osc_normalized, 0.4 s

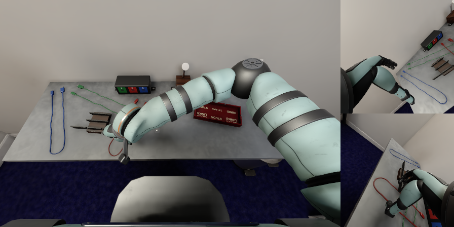R 310 183 62, 0 0 -100, 33 94 0, 36, tips 13 6 97, 13 71 96, 5 37 62. L 334 451 326, 0 0 -100, -100 0 0, 81, tips 13 10 103, 18 -89 104, 3 -90 105. Base. Head 0 50. Camera 153 3 514, 51 0 -86, 0 -100 0

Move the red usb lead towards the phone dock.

[-0.007, 0.006, -0.080, 0.000, 0.000, 0.000, 0.69, 0.008, 0.084, -0.006, 0.007, -0.093, 0.000, 0.000, 0.000, 0.000, 0.000, 0.000, 0.000, 0.000, 0.000, 0.000, -1.00, 0.000, 0.000, 0.000, 0.000, 0.000, 0.000, 0.000, 0.000, 0.000, 0.000, 0.000, 0.000, 0.000, 0.000]
